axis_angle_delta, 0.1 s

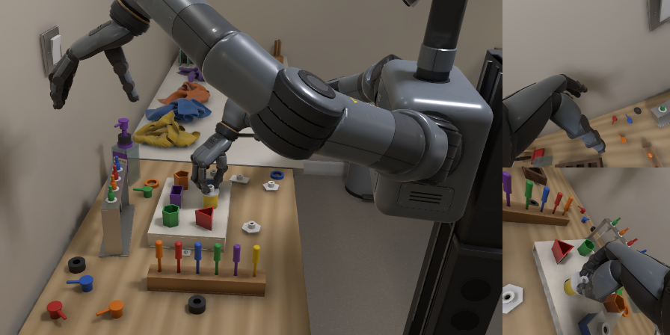R 511 -136 109, 0 -1 -100, 72 70 -1, 11, tips 17 28 123, 24 57 124, 6 56 125, -14 43 57. L 639 200 462, 0 0 -100, -94 -34 0, 96, tips 17 13 122, 29 -106 123, 6 -107 125, -18 -107 121. Base. Camera 278 961 764, 10 -88 -47, -99 -14 6

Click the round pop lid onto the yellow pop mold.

right position: 0.0 0.0 0.0; gripper: 1.3; thumb: 0.0 -0.1 0.0; index: 0.0 0.1 0.0; middle: 0.0 0.1 0.0; ring: 0.0 0.0 0.0
left position: 0.0 0.0 0.0
base: 0.0 0.0 0.0
